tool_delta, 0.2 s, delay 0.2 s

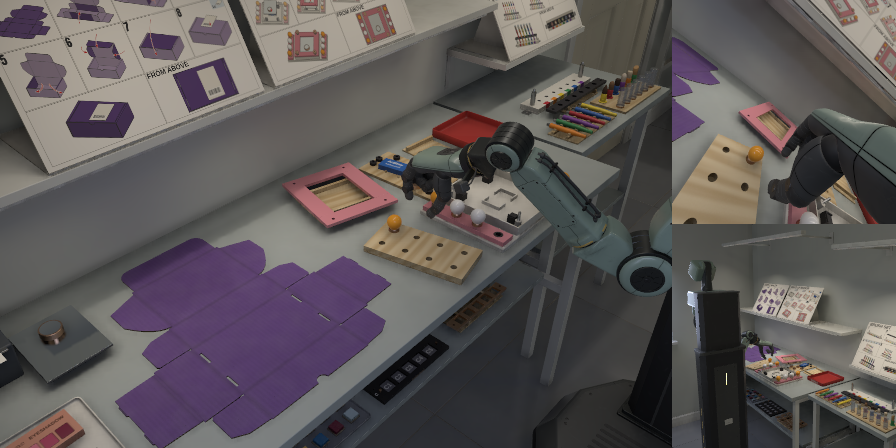R 162 736 1148, -17 96 20, -66 -26 70, 25, tips 19 25 149, 19 87 150, 8 52 89, -13 48 79. Base. Camera 1623, -1 57 82, 100 2 0

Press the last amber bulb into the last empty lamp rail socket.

R537533508499508479499t500500500i500500500m500500500r500500500 B500500500
